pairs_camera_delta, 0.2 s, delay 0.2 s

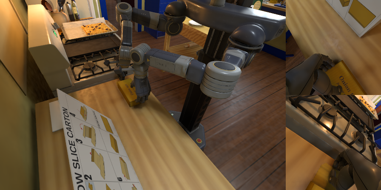R -135 -90 954, 7 83 55, -45 -46 76, 0, tips 17 37 107, 18 57 108, 6 43 74, -10 40 66, -21 39 60. L -42 -10 770, -30 21 93, -36 -93 9, 61, tips 15 -9 124, 21 -85 125, 4 -85 125, -13 -85 122, -28 -87 109. Base. Camera 1499, 2 -72 -69

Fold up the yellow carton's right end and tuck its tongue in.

R: position x=+5 y=+2 z=-8 rotation rx=-14.2 ry=+5.0 rz=-6.1 thumb thumb_x=+0 thumb_y=+0 thumb_z=-1 index index_x=+0 index_y=-1 index_z=+2 middle middle_x=+0 middle_y=+0 middle_z=+0 ring ring_x=+0 ring_y=+0 ring_z=+0 little little_x=+0 little_y=+0 little_z=+0 | L: position x=+0 y=-1 z=+1 rotation rx=+0.1 ry=+0.0 rz=+0.0 grip=-1 thumb thumb_x=+0 thumb_y=+0 thumb_z=+0 index index_x=+0 index_y=+1 index_z=+0 middle middle_x=+0 middle_y=+2 middle_z=+0 ring ring_x=+0 ring_y=+0 ring_z=+0 little little_x=+0 little_y=+0 little_z=+0 | base forward=+0 left=+0 turn_left=+0.0
